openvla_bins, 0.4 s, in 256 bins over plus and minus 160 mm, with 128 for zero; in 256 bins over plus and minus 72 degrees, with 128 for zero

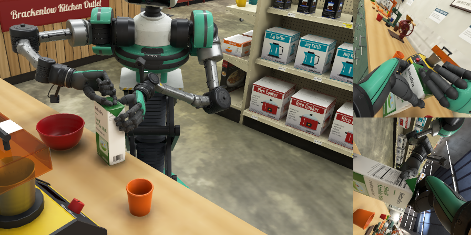R -191 -44 1048, 66 62 -42, 70 -33 63, 0, tips 14 38 122, 17 54 123, 7 45 63, -10 43 56, -22 42 51. L -192 -8 1075, -79 42 -44, -60 -41 69, 86, tips 15 15 122, 21 -85 127, 4 -86 125, -13 -90 121, -27 -92 108. Camera 670, 5 -88 -48

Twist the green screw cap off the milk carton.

130 129 124 127 129 128 1 128 128 128 128 128 128 128 128 128 128 128 128 128 128 128 123 123 132 128 129 129 183 128 130 129 128 130 127 128 131 128 128 133 128 128 128 128
